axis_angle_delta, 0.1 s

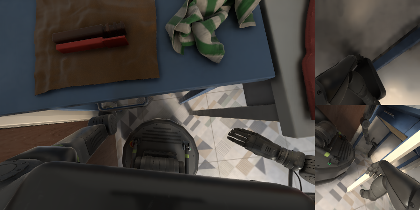R 200 -355 438, 8 19 -98, 38 90 21, 50, tips 15 14 124, 21 79 125, 4 79 125, -13 79 122, -27 82 110. L 645 434 314, 100 -3 -7, -3 -100 0, 96, tips 15 26 116, 21 -117 117, 4 -116 120, -12 -115 117, -29 -110 98. Base. Head 5 55. Camera 303 5 970, 7 5 -100, 7 -100 -5

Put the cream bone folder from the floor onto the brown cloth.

right thumb: 0.0 0.0 0.0; index: 0.0 0.0 0.0; middle: 0.0 0.0 0.0; ring: 0.0 0.0 0.0; little: 0.0 0.0 0.0
left position: -0.1 0.1 -0.2; rotation: 0.24 -0.95 -0.20 0.1; thumb: -0.4 -1.8 0.6; index: -0.1 2.2 0.7; middle: 0.1 1.4 0.2; ring: 0.1 1.2 0.4; little: 0.0 0.0 0.0
base: 0.0 0.0 0.0
